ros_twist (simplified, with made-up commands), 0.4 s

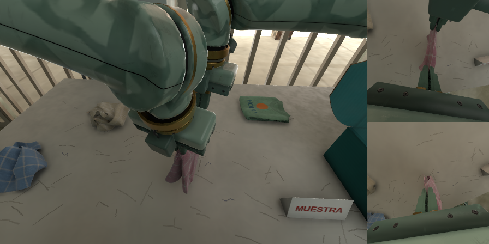R 535 -17 174, -2 5 -100, -38 -92 -4, 3. L 432 21 173, 33 -9 -94, -39 -92 -5, 3. Base. Head 3 42. Camera 221 5 425, 74 4 -67, 5 -100 0

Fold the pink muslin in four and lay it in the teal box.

right_twist: {linear: {x: -0.017, y: -0.053, z: 0.068}, angular: {x: 0.06, y: -0.06, z: -0.50}}
right_gripper: {position: 0.000}
left_twist: {linear: {x: 0.012, y: -0.006, z: 0.067}, angular: {x: 0.08, y: -0.04, z: -0.50}}
left_gripper: {position: 0.000}
cmd_vel: {linear: {x: 0.000, y: 0.000}, angular: {z: 0.000}}
head: {pan: 0.00, tilt: 0.00}
